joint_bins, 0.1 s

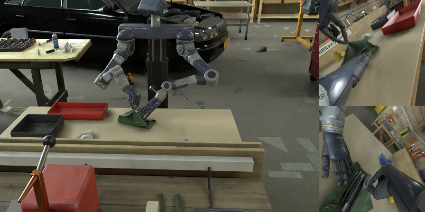R joints 31 55 -52 84 65 -82 -45, 555 -102 938, 18 -5 -98, 27 96 0, 0, tips 15 40 123, 16 54 124, 7 45 63, -11 43 56, -22 42 51. L joints 36 58 -115 104 11 -40 66, 420 -42 803, 9 -23 -97, -77 60 -22, 30, tips 55 -104 75, 27 -144 96, 4 -154 101, -18 -145 96, -39 -123 85. Torso joints 562. Base. Camera 2239 151 1744, -90 -5 -43, -6 100 -1

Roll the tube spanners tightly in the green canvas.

128 128 128 128 128 128 128 0 128 128 128 128 128 128 128 128 128 128 128 128 128 128 128 131 126 126 130 125 127 128 78 128 128 128 128 128 128 128 128 128 128 128 128 128 128 128 128 128 128 128
